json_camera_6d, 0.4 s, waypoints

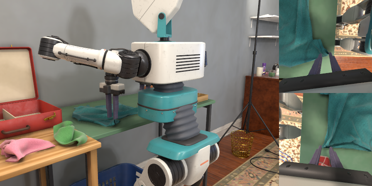R 28 57 1483, -5 97 26, -68 -22 70, 33. L -136 114 1229, 0 98 20, 80 12 -59, 30. Base. Camera 421, 0 -98 -20
{"right": {"position": [0.028, 0.057, 1.483], "rotation": [-0.733, 0.138, -0.666, -0.679, -0.222, 0.700], "gripper": 0.033}, "left": {"position": [-0.136, 0.114, 1.229], "rotation": [0.604, -0.162, 0.780, 0.797, 0.121, -0.592], "gripper": 0.030}, "base": [0.000, 0.000, 0.000]}

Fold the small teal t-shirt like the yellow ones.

{"right": {"position": [0.026, 0.101, 1.491], "rotation": [-0.733, 0.145, -0.664, -0.678, -0.216, 0.702], "gripper": 0.033}, "left": {"position": [-0.129, 0.154, 1.236], "rotation": [0.605, -0.162, 0.779, 0.796, 0.120, -0.593], "gripper": 0.030}, "base": [0.000, 0.000, 0.000]}
